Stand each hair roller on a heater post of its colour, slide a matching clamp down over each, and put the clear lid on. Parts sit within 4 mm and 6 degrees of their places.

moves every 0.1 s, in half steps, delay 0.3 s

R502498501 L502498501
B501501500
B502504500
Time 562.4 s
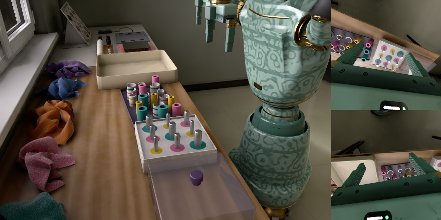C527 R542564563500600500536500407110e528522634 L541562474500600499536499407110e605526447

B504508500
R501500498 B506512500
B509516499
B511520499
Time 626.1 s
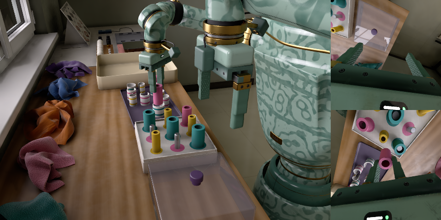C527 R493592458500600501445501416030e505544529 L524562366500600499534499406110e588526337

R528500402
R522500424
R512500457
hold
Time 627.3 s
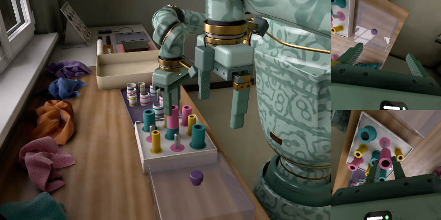C527 R505595428500600501445500416030e504545500 L524562366500600499534499406110e588526337

R503516499
R500518500
R499524502
R501532503
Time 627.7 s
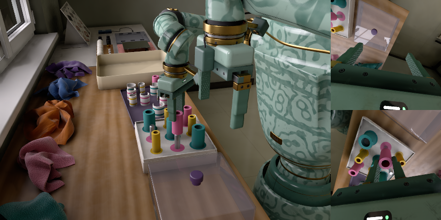C527 R507599427500600501445500416030e504547499 L524562366500600499534499406110e588526337

R502540501
R502544501
R502536501
R502526501e498524504
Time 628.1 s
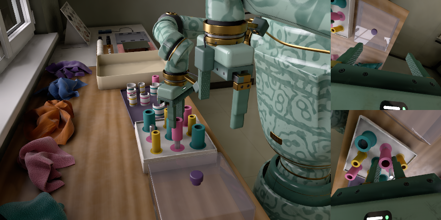C527 R506606427500600501445500416030e503551499 L524562366500600499534499406110e588526337

R502512501
hold
hold
R502498501500500500510
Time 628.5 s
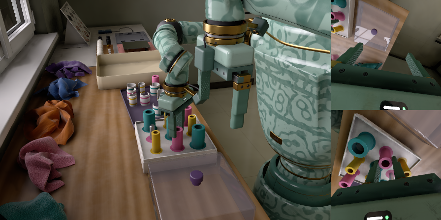C527 R506612427500600500445500416030e503556499 L524562366500600499534499406110e588526337

R502498501500500500509
hold
hold
R499486502
R500460504
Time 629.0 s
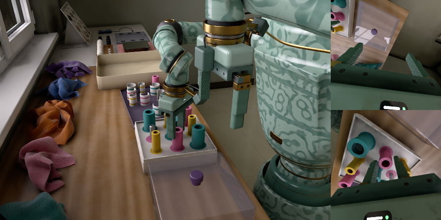C527 R507611427500600501445500416039e503556499 L524562366500600499534499406110e588526337

R497450525
R491464558500502500500
R488482588500502500504
R484494604500502500500
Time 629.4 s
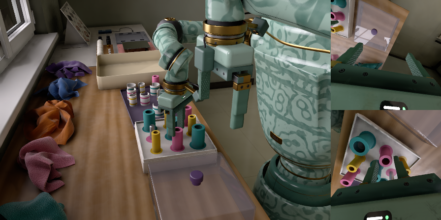C527 R506606428500600500445500416039e503552501 L524562366500600499534499406110e588526337

R483498612500502500500
R483498612500502500500
R483498615
R483500615503504499500
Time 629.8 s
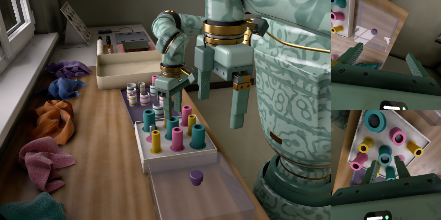C527 R503603446500600500444500417043e503550522 L524562366500600499534499406110e588526337

R483500615
R484500613
R484500613500502500500
R482498614
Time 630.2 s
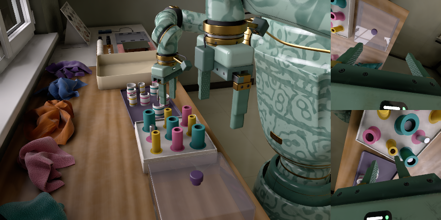C527 R499603473500600500442500418043e510550546 L524562366500600499534499406110e588526337

R482500614503504499500
R482500614
R484500613503502499500
R483500615502502501500
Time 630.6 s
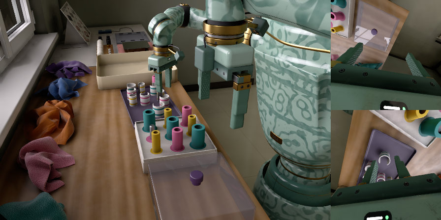C527 R496603494500600499441499419043e523552565 L524562366500600499534499406110e588526337

R482502614
R482502614503504499500
R482506614
R482510614
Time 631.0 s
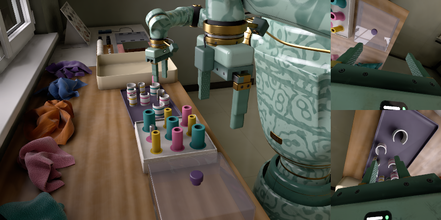C527 R492603518500600499440499420043e537556578 L524562366500600499534499406110e588526337

R483518612502502501500
R483526610502504501500
R487534594
R490544569
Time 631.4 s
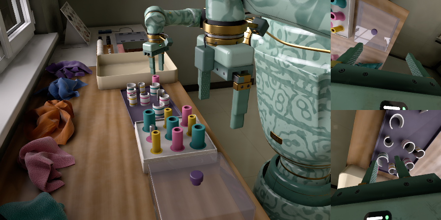C527 R488605542500600499438500421043e548561584 L524562366500600499534499406110e588526337

R494540539
R498520517
R500504504
hold
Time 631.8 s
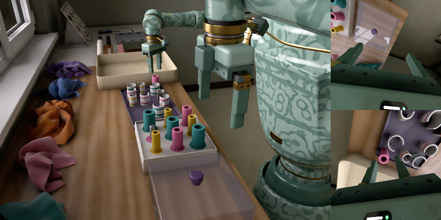C527 R485614560500600500437500422043e553562586 L524562366500600499534499406110e588526337

hold
R500514500
R497526501
R499530502
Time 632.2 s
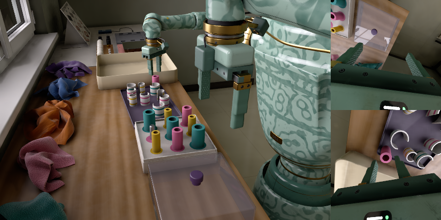C527 R485614560500600500437500422043e553563586 L524562366500600499534499406110e588526337

R500528500
R503520499
R501510498
hold
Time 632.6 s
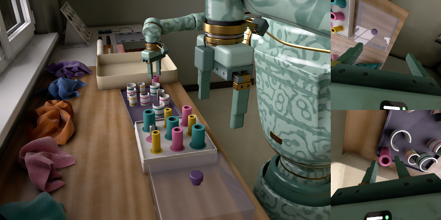C527 R485620560500600500437500422043e553563586 L524562366500600499534499406110e588526337

hold
R502500501500500500483
hold
hold
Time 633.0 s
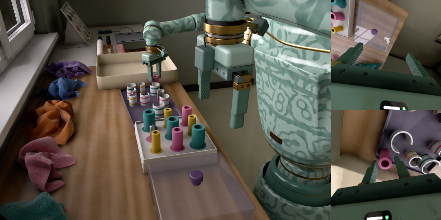C527 R485622560500600500437500422043e553563586 L524562366500600499534499406110e588526337

hold
R500492500
R500462500500500500495
R499428497
R501408485
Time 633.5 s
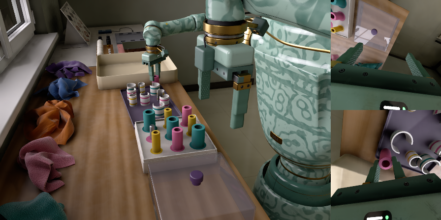C527 R485622560500600500437500422031e553563586 L524562366500600499534499406110e588526337

R499404466
R499416439
R499434417
R500454402500502500500
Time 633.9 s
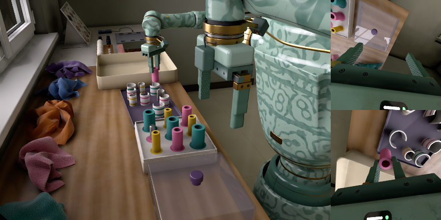C527 R485607558499600500437499422031e551561585 L524562366500600499534499406110e588526337

R499470394e444476470
R499484390e442474464
R500492388e442476460
R500500388e439480452
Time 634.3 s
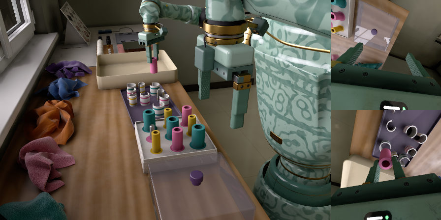C527 R484594540500600501436500423031e540557580 L524562366500600499534499406110e588526337

R498500387
R498498387
R500498386
R500500388
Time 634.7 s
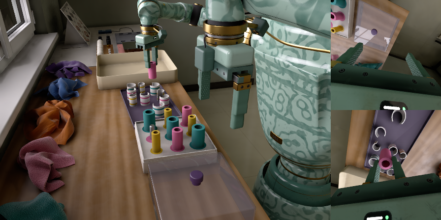C527 R484593516500600501436501423031e527552570 L524562366500600499534499406110e588526337

R498502387
R498502387
R498500387
R498500387
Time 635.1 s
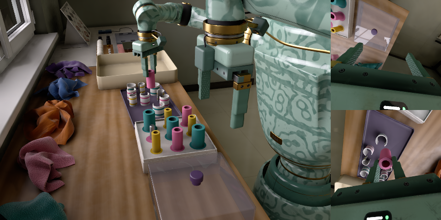C527 R484592492500600501436501423031e514550554 L524562366500600499534499406110e588526337

R498500387
R498500387
R500500388
R499500403
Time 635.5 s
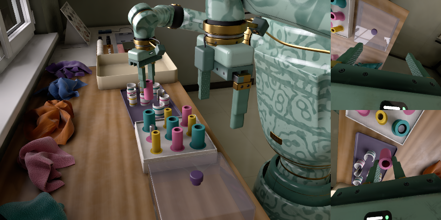C527 R483593468501600501436501423031e505549533 L524562366500600499534499406110e588526337

R498500423
R499500457
hold
hold
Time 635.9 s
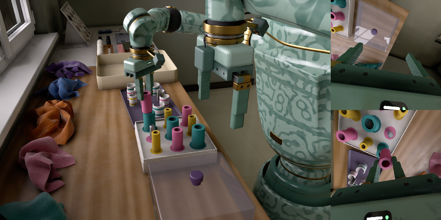C527 R483593445501600501436501423031e503548514 L524562366500600499534499406110e588526337

hold
hold
hold
R509504491
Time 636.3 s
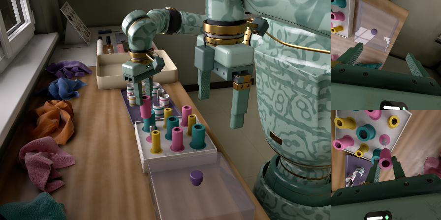C527 R483593443500600500436500423031e503548512 L524562366500600499534499406110e588526337

R520510483
R523514480499498502500
R519514485
R513514491
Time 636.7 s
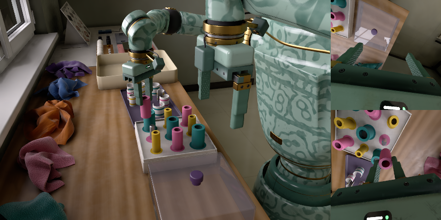C527 R484594442500600500436501423031e503548511 L524562366500600499534499406110e588526337

R509516495
R503516499
R502518501
R502524501
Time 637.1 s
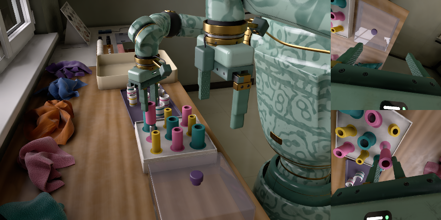C527 R487597439500600500437500422031e502551510 L524562366500600499534499406110e588526337

R502532501e497528501
R500540500
R502544501
R502536501
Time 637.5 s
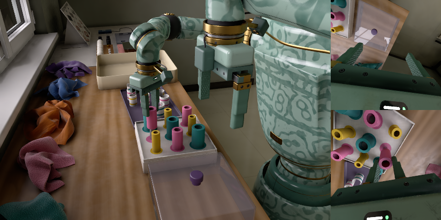C527 R488602439500600500437500422031e502555510 L524562366500600499534499406110e588526337

R502524501
R500512500
hold
hold
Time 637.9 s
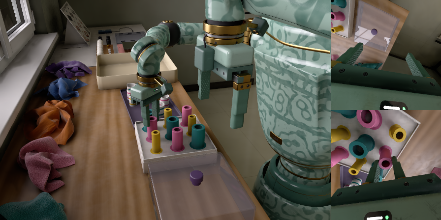C527 R488610439500600500437500422031e502560510 L524562366500600499534499406110e588526337

hold
R503498499500500500510
R503498499500500500509
hold
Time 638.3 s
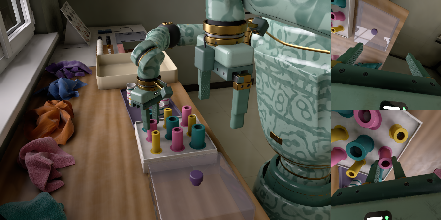C527 R487611439500600500437500422031e502560510 L524562366500600499534499406110e588526337

hold
R501486503
R500460504500502500500
R503452521
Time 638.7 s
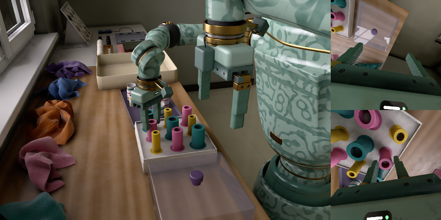C527 R488611439500600500437500422040e502560510 L524562366500600499534499406110e588526337

R506464552500504500500
R507480580500506500511
R510490597500508500500
R510496606500508500500
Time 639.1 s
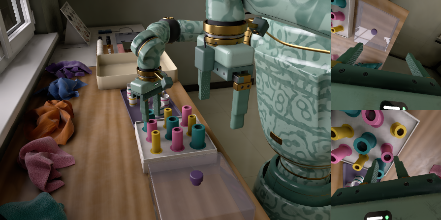C527 R488604444500600500436500423040e502555515 L524562366500600499534499406110e588526337

R511500608501508498500
R513500609501508498500e533510601
R512502606501508498500
R511506608501508498500
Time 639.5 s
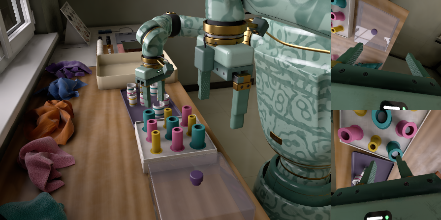C527 R490603468500600500431499428051e506555536 L524562366500600499534499406110e588526337

R511508608503506499500
R512512606502506501500
R512518606500508500500
R512530602501508498500
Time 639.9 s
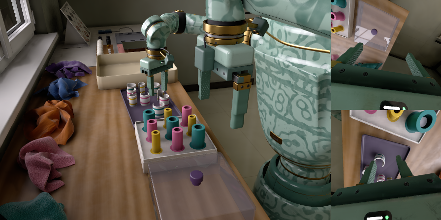C527 R492604488500600500428500431051e515557557 L524562366500600499534499406110e588526337

R510540592503508499500
R508550573503506499500
R506554546500506500500
R505544522500504500500
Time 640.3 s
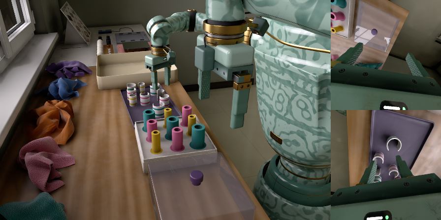C527 R494610509500600500424500435051e530560573 L524562366500600499534499406110e588526337

R501520507
R501504503
hold
hold
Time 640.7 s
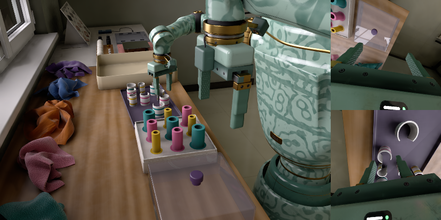C527 R495619516500600500422500437051e535562577 L524562366500600499534499406110e588526337

R503514499
R504530500
R504536500
R502530501
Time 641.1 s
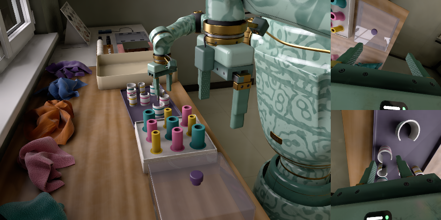C527 R495620516500600500422500437051e535562577 L524562366500600499534499406110e588526337

R500520500
R500510500
R502504501
hold
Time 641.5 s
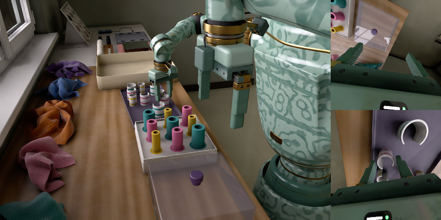C527 R495627516500600500422500437051e535564576 L524562366500600499534499406110e588526337

hold
R500500500500500500484
hold
hold
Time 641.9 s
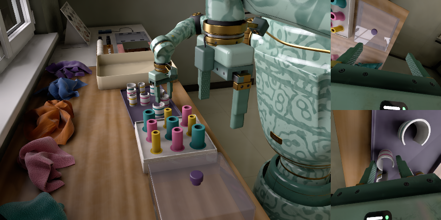C527 R495627516500600500422500437051e535564577 L524562366500600499534499406110e588526337

hold
R502494501500500500495
R502468501500496500500
R501436498500490500500
R502418492500480500500
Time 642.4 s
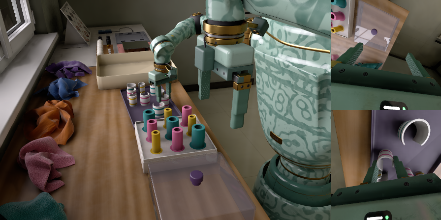C527 R495627516500600500422500437038e535564577 L524562366500600499534499406110e588526337

R503414486500470500500
R506420470501466498500
R512428453501464498500
R516442436500464500500
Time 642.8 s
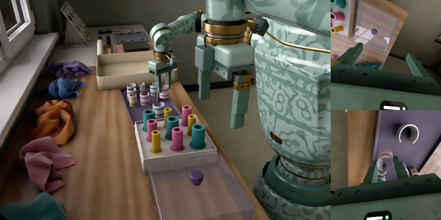C527 R496611514499600500432499427038e534561576 L524562366500600499534499406110e588526337

R519458427500464500500e452472454
R520472419500464500500e447476445
R522480415498466499500
R523488413498466499500
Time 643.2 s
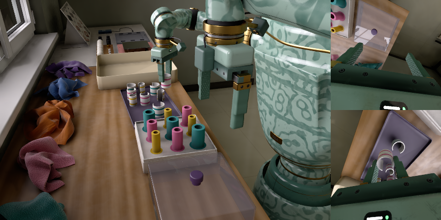C527 R499599502500600500454500411038e525556568 L524562366500600499534499406110e588526337

R520494414498464499500
R520498414498464499500
R521500412498466499500
R521500417500466500500
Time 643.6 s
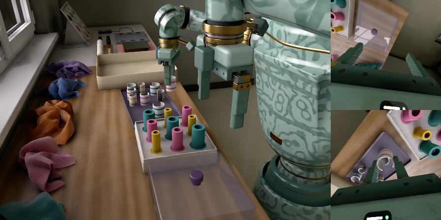C527 R503596483500600500478500402038e514553554 L524562366500600499534499406110e588526338

R519500425500470500500
R515498443497480501500
R510498462
R506500483
